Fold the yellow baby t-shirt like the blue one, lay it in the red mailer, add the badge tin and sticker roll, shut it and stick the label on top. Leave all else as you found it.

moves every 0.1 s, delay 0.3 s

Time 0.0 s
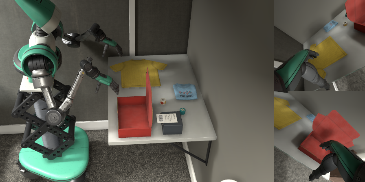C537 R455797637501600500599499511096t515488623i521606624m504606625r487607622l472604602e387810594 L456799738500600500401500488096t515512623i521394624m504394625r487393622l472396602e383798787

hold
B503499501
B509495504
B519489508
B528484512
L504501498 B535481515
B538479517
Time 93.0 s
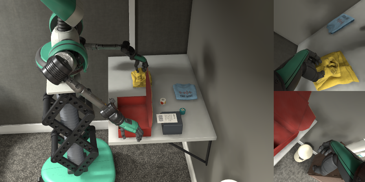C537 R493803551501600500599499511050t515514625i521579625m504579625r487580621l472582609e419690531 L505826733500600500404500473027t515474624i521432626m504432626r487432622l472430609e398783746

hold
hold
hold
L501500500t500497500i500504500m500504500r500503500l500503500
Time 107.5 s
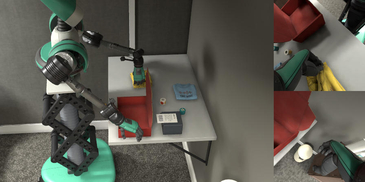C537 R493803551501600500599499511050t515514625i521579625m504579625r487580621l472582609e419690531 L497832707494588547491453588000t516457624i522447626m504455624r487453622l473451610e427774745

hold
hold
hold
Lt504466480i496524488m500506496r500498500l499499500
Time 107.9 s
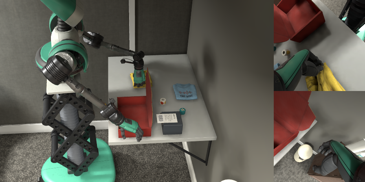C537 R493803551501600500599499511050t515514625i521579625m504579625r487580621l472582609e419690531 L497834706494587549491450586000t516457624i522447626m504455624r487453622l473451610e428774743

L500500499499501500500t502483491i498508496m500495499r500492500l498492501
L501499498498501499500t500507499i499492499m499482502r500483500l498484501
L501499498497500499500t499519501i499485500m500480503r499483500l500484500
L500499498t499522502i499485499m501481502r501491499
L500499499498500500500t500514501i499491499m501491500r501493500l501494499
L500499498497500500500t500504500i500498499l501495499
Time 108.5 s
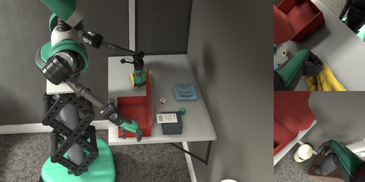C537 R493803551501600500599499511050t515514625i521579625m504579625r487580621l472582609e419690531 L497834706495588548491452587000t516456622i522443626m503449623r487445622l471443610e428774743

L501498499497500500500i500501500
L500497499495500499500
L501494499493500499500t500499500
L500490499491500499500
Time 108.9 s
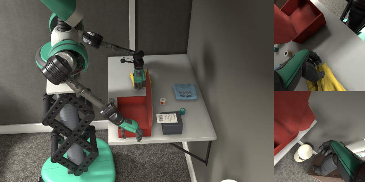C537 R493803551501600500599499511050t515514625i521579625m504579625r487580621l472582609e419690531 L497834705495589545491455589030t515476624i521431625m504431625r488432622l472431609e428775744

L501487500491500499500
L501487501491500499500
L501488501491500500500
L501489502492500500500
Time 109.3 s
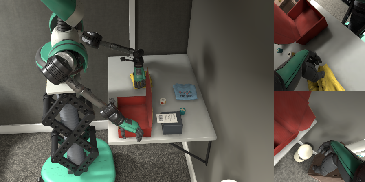C537 R493803551501600500599499511050t515514625i521579625m504579625r487580621l472582609e419690531 L498831704497594535490465593028t515475624i521431625m504431625r488431622l473429609e425774746

L502489503493500499500
L502490506494500499500
L503491508494500500500
L504491510494500500500
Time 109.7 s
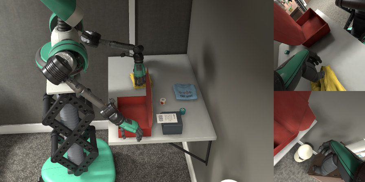C537 R493803551501600500599499511050t515514625i521579625m504579625r487580621l472582609e419690531 L498827704497597525490475596028t515475624i521431625m504431625r488431622l473429609e424774748

L505491512494500500500
L505492515494500500500
L506492517494500499500
L506492518494500499500
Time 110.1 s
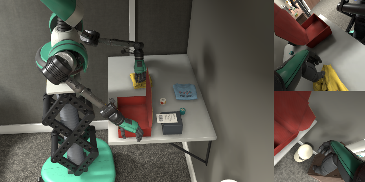C537 R493803551501600500599499511050t515514625i521579625m504579625r487580621l472582609e419690531 L499823707499599516490484598028t515475624i521431625m504431625r488431622l473429609e423773749

L507492519494500499500
L507493521494500500500
L507494521495500500500
L504496514497500500500
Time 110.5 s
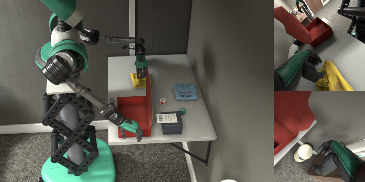C537 R493803551501600500599499511050t515514625i521579625m504579625r487580621l472582609e419690531 L502819714500600506490494599028t515475624i521431625m504431625r488431622l473429609e422771752

hold
hold
hold
hold
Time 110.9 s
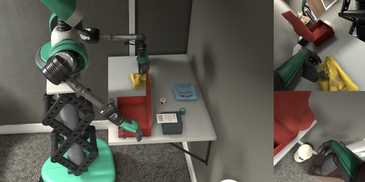C537 R493803552501600500599499511050t515514625i521579625m504579625r487580621l472582609e419690531 L504817720500600500490500599028t515475624i521431625m504431625r488431622l473429609e423770753

L501500500500497500500
L501500501500495500500
L500500501500492500500
L499500501500489500500
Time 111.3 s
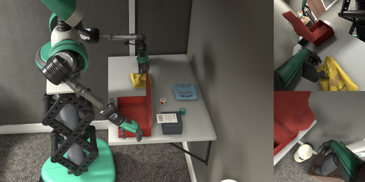C537 R493803551501600500599499511050t515514625i521579625m504579625r487580621l472582609e419690531 L504817720500600500490500599028t515475624i521431625m504431625r488431622l473429609e423770753

L499501501500485500500
L500500501500483500500
L500500501500482500500
L500501501499482500500
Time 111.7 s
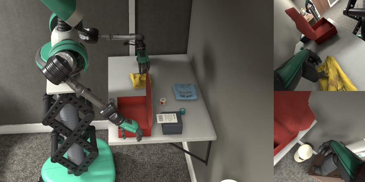C537 R493803551501600500599499511050t515514625i521579625m504579625r487580621l472582609e419690531 L504817721500600500477500597028t515475624i521431625m504431625r488431622l473429609e419771754

L500501501500481500500
L500501501500481499500
L500501501500482499500
L500501501500482500500
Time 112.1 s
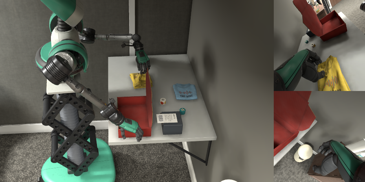C537 R493803551501600500599499511050t515514625i521579625m504579625r487580621l472582609e419690531 L504818721500600500453500588028t515475624i521431625m504431625r488431622l473429609e413772756

L500500501500481500500
L500500501500481500500e488500504
L500500502500481500500
L500501501500481500500
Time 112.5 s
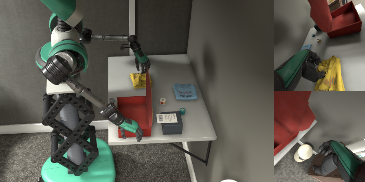C537 R493803551501600500599499511050t515514625i521579625m504579625r487580621l472582609e419690531 L504818722500600500434500575028t515475624i521431625m504431625r488431622l473429609e409773756

L500501501500481500500
L500501501500482500500
L500500501500482500500
L500500501500482500500
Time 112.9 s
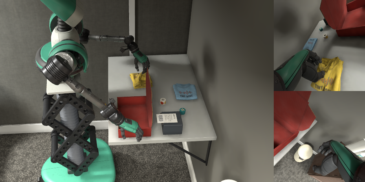C537 R493803551501600500599499511050t515514625i521579625m504579625r487580621l472582609e419690531 L504818722500600500416500554028t515475624i521431625m504431625r488431622l473429609e404773757

L500501501500484500500
L500501501500487500500
L500500500500491500500
L500500500500493500500
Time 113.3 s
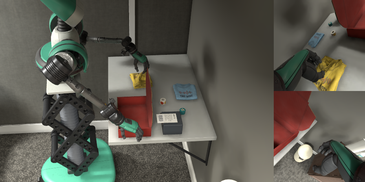C537 R493803551501600500599499511050t515514625i521579625m504579625r487580621l472582609e419690531 L504819723500600500405500531028t515475624i521431625m504431625r488431622l473429609e401776755

hold
hold
hold
L500502500
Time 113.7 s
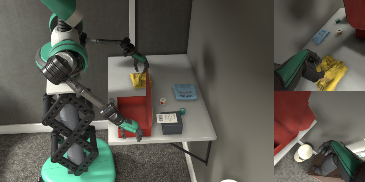C537 R493803551501600500599499511050t515514625i521579625m504579625r487580621l472582609e419690531 L504819723500600500401501516028t515475624i521431625m504431625r488431622l473429609e400778753

L500506501
L499509501
L499511501
L499513502
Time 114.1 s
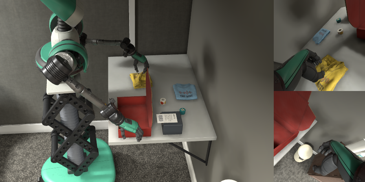C537 R493803551501600500599499511050t515514625i521579625m504579625r487580621l472582609e419690531 L504820723500600500401500515028t515475624i521431625m504431625r488431622l473429609e400778753

L500513502
L500512502
L500512501501500501500
L499510501
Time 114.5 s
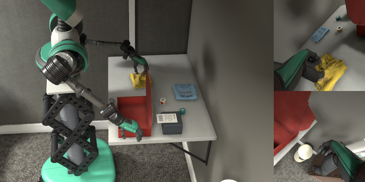C537 R493803551501600500599499511050t515514625i521579625m504579625r487580621l472582609e419690531 L504824723500600500401500515028t515475624i521431625m504431625r488431622l473429609e399779752

L500507501500500500500
L500504501
hold
hold
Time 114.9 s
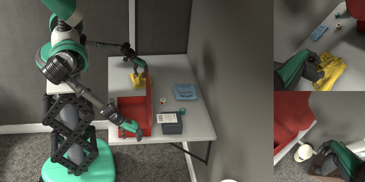C537 R493803551501600500599499511050t515514625i521579625m504579625r487580621l472582609e419690531 L504829724499600500401499515028t515475624i521431625m504431625r488431622l473429609e399779751

Li500501500r500501500
Lt500496500i500505500m500504500r500505500l500505500
Li500505500
Lt500496500i500505500m500504500r500505500l500505500
Lt500497500i500505500m500505500r500505500l500505500
Lt500497500i500505500r500505500l500505500
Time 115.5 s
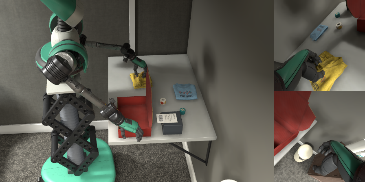C537 R493803551501600500599499511050t515514625i521579625m504579625r487580621l472582609e419690531 L504830724500600500401500515024t515473624i521434625m504433625r488434622l472432609e399779751

Lt500497500i500506500m500505500r500505500l500505500
Lt500496500i500506500m500505500r500505500l500505500
Lt500496500i500506500m500505500r500505500l500505500
Lt500496500i500506500m500505500r500506500l500505500
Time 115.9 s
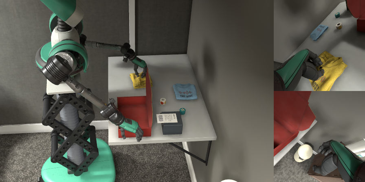C537 R493803551501600500599499511050t515514625i521579625m504579625r487580621l472582609e419690531 L504830724500600500401500515014t515469624i521441626m504439625r488440622l472438609e399780751

Lt500496500i500506499m500505500r500506500l500505500
Lt500496500i500507498m500505500r500506500l500505500
Lt500495500m500505500r500505500l500505500
Lt500494500m500506500l501504500
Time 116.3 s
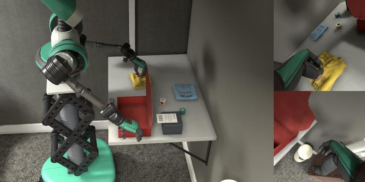C537 R493803551501600500599499511050t515514625i521579625m504579625r487580621l472582609e419690531 L504830724500600500401500515003t515464624i521448626m504445625r488447622l472445609e399780751

Lt500493500m500505500
Lt500494499i500501499m500501499
Lt502479492i499511496m501506497
Lt504465483i497519491m501510494
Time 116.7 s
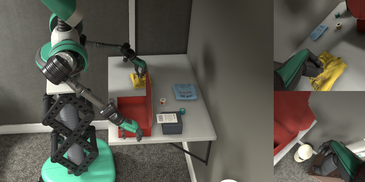C537 R493803551501600500599499511050t515514625i521579625m504579625r487580621l472582609e419690531 L504830724500600500401500515000t515463626i521450626m504451626r488453622l472450609e399779751

Lt505458476i496525488m501513493
hold
Li495525487m502511494
hold
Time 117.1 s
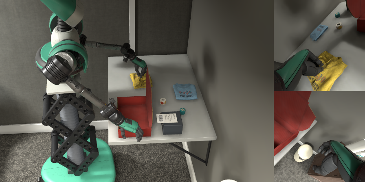C537 R493803551501600500599499511050t515514625i521579625m504579625r487580621l472582609e419690531 L504830724500600500401500515000t516458625i523449626m502453625r488453622l473451609e399779751

hold
hold
hold
hold
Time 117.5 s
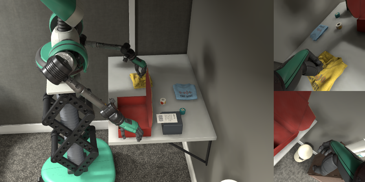C537 R493803551501600500599499511050t515514625i521579625m504579625r487580621l472582609e419690531 L504830724500600500401500515000t514456624i522450626m505452626r488453622l473451609e399779751

hold
hold
hold
Lt507466479
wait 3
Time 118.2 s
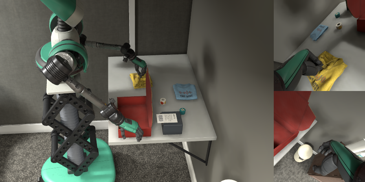C537 R493803551501600500599499511050t515514625i521579625m504579625r487580621l472582609e419690531 L504830724500600500401500515000t513453623i522451625m505452626r488453622l473451609e399780751

L500499500500502500500
L501498500500504500500
L503496499500506500500
L504495499500507500500
L504494499500509500500
L505494499500511500500
L506494499500513500500
